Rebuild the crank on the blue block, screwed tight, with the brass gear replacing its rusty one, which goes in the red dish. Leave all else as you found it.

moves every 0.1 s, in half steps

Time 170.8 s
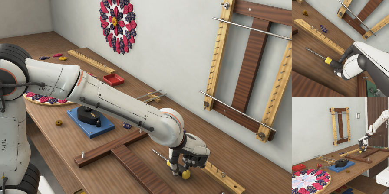C530 R542673421499600499577501564014t523541677i521590678m509562596r486559585l470558577e430562377

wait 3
Rt500504499i500496499
Rt500501500i500499500
Rt500499500i500501500l500500501
Rt500498500i500501500l500500501
Rt500498500i500502500l501500500
Rt500498500i500502500l500500499
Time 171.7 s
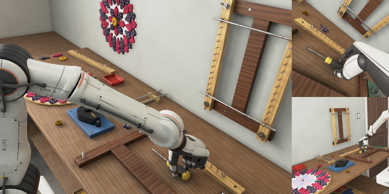C530 R542673421499600500577501564017t523539677i522592678m509562596r486559585l469557578e430562377

Rt500495500i500506500m500500501r500500501l500500501
Rt499490500i499511500m500499504r500500503l501499503
Rt499486500i500515500m500498505r500501504l501498504
Rt499484500i500516500m500499505r500500503l501498504
Rt499483500i500516500m499501505r500500503l500500502
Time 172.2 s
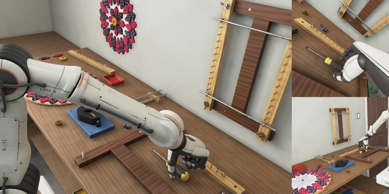C530 R542673421499600500577501564041t522523677i521610678m509561601r486559589l470555582e430562377

Rt500483500i500516500l500500502
Rt500483500i500517500r500499502l501500502
Rt500486500i500514500m500500501r500499502
hold
Rr500499502
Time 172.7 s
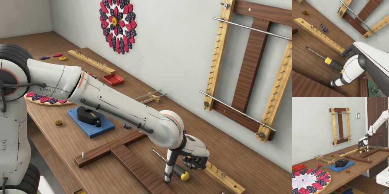C530 R542673421499600500577501564078t521499677i521634678m508562605r486558592l470555584e430562377

hold
hold
R498496500
R498482500
R498462500
R496448501
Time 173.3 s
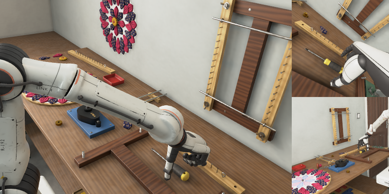C530 R542668421500600500577500563079t521498677i521634678m508562605r486557594l470555585e428561377

R491446507
R477460519
R461478531
R452488537
R452492537
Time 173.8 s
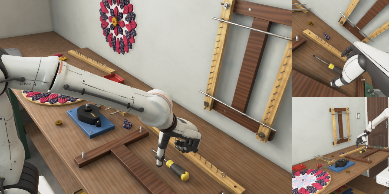C530 R534660428500600499577500563079t521498677i521634678m509562605r486557594l470555585e419561375

R454492538
R454492536
R452490535
R452490537
R452492537
